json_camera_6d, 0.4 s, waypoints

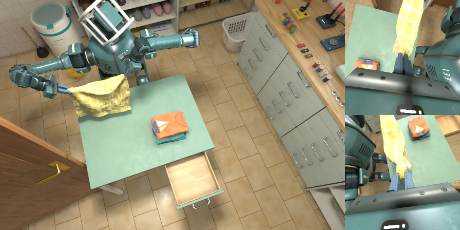R -533 -125 1149, 65 16 74, 24 88 -40, 11. L -244 -220 1179, -50 50 71, -31 -87 39, 2. Base. Camera 2184, 0 -40 -92
{"right": {"position": [-0.533, -0.125, 1.149], "rotation": [0.720, -0.443, -0.534, 0.245, 0.882, -0.402], "gripper": 0.011}, "left": {"position": [-0.244, -0.220, 1.179], "rotation": [-0.809, 0.028, -0.587, -0.312, -0.867, 0.388], "gripper": 0.002}, "base": [0.000, 0.000, 0.000]}

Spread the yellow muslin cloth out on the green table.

{"right": {"position": [-0.546, -0.151, 1.179], "rotation": [0.716, -0.459, -0.526, 0.273, 0.878, -0.394], "gripper": 0.006}, "left": {"position": [-0.256, -0.253, 1.197], "rotation": [-0.797, -0.003, -0.604, -0.292, -0.873, 0.389], "gripper": 0.005}, "base": [0.000, 0.000, 0.000]}
